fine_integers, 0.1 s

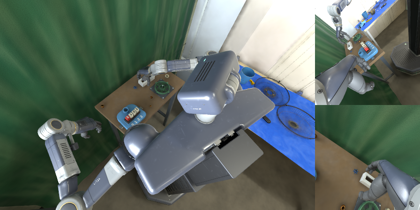R 524 -58 116, 0 0 -100, 97 26 -1, 67, tips 15 6 124, 23 88 126, 7 87 125, -10 41 66, -21 39 60. L 329 362 137, 0 0 -100, -17 99 0, 40, tips 15 -20 124, 23 -74 125, 6 -75 126, -10 -40 66, -21 -39 60. Base. Camera -63 297 956, 39 -34 -86, -53 -84 9
52393,-5795,11626,-19094,-24917,70,6662,1484,590,12429,2346,8765,12551,668,8738,12511,-984,4107,6562,-2147,3873,5954,32902,36175,13651,2681,-31256,15,3988,1451,-1964,12418,2333,-7418,12546,615,-7486,12568,-1024,-4043,6569,-2118,-3876,5956,0,0,0

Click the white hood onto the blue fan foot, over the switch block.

56146,-9230,11265,-19329,-24742,22,6628,1501,642,12478,2343,8786,12551,664,8758,12513,-986,4119,6568,-2128,3879,5971,32914,36192,13613,2679,-31255,13,3927,1462,-1974,12420,2330,-7434,12547,612,-7482,12572,-1029,-4037,6558,-2155,-3865,5970,-5,-10,0
